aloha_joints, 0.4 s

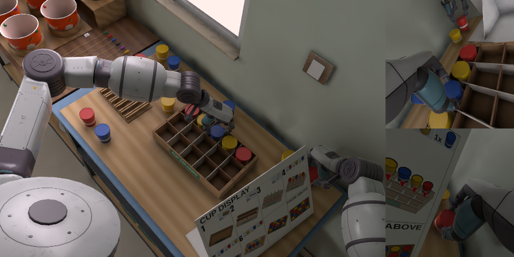R joints 119 70 -89 90 104 -52 -26, 787 -434 91, 0 0 -100, 75 66 1, 31, tips 22 22 153, 22 91 155, 9 55 81. L joints 129 30 -104 94 93 -42 2, 785 -59 81, 0 0 -100, -48 88 0, 31, tips 22 -22 153, 22 -92 155, 9 -55 81. Torso joints 333. Camera 112 -285 1169, 49 24 -84, 48 -88 2
[2.251, 0.528, -1.814, 1.640, 1.626, -0.726, 0.028, 0.26, 0.022, -0.022, 0.153, 0.022, -0.092, 0.155, 0.009, -0.055, 0.081, 2.072, 1.219, -1.553, 1.578, 1.816, -0.906, -0.462, 0.26, 0.022, 0.022, 0.153, 0.022, 0.091, 0.155, 0.009, 0.055, 0.081, 0.333]

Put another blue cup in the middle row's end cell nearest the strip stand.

[2.253, 0.528, -1.813, 1.641, 1.626, -0.728, 0.029, 0.28, 0.021, -0.021, 0.153, 0.022, -0.094, 0.155, 0.009, -0.054, 0.082, 2.167, 1.215, -1.476, 1.582, 1.817, -1.066, -0.402, 0.14, 0.023, 0.028, 0.152, 0.022, 0.084, 0.154, 0.009, 0.055, 0.082, 0.333]
